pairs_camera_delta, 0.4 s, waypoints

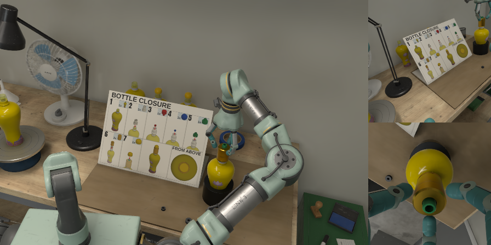R 135 77 1185, -6 80 59, 99 13 -8, 46, tips 0 -31 146, 27 15 146, -27 15 146. L -579 51 994, 78 -27 57, 62 20 -76, 142, tips 0 82 147, 71 -41 147, -71 -41 147. Base. Camera 1016, 6 -80 -59

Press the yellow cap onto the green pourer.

R: position x=+38 y=-21 z=+25 rotation rx=-0.8 ry=+3.7 rz=+2.4 grip=-2 thumb thumb_x=+0 thumb_y=+2 thumb_z=-1 index index_x=-3 index_y=-2 index_z=+0 middle middle_x=+2 middle_y=-2 middle_z=-1 | L: position x=+0 y=+0 z=+0 | base forward=+0 left=+0 turn_left=+0.1
